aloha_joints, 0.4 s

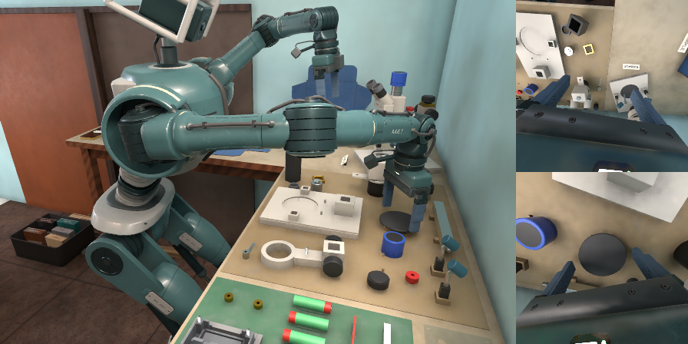R joints 98 15 -109 62 105 -79 26, 580 -102 35, 0 0 -100, -30 95 0, 104. L joints 132 46 -106 106 116 -90 35, 424 186 242, 13 -5 -99, 38 92 0, 110. Torso joints 264. Base. Camera 325 -852 472, -9 91 -41, 100 10 -1
[2.298, 0.804, -1.856, 1.856, 2.031, -1.565, 0.610, 1.00, 1.716, 0.265, -1.906, 1.075, 1.840, -1.379, 0.456, 0.95, 0.264, 0.000, 0.000, 0.000]

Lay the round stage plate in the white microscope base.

[2.297, 0.804, -1.856, 1.856, 2.031, -1.565, 0.610, 1.00, 1.698, 0.265, -1.909, 1.074, 1.828, -1.363, 0.458, 0.95, 0.264, 0.000, 0.000, 0.000]
